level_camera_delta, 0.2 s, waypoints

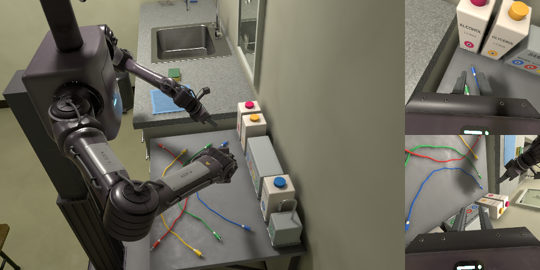R 29 812 752, 0 69 73, -2 -73 69, 26. L 6 910 1092, 58 80 19, 37 -5 -93, 26. Base. Camera 1057, -3 67 74, 100 5 0

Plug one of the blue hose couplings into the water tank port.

R520530490507583509500 L514534472490469527500 B500500500
